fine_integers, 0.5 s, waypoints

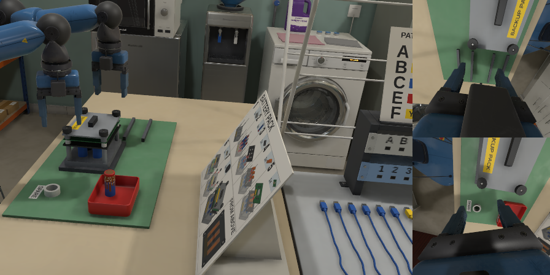R 479 -110 973, 0 0 -100, 94 35 0, 70. L 545 122 973, 1 0 -100, -100 6 -1, 70. Base. Camera 863 -1061 1414, -2 90 -43, 100 5 7
47947,-11026,97258,17925,25789,41,7043,54467,12223,97292,-21556,22830,-86,7033,0,0,0

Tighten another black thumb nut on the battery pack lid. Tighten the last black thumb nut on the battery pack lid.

48898,-17823,97338,7519,30526,16,7043,50892,18775,97326,-29773,10043,-48,7033,14,-1,0
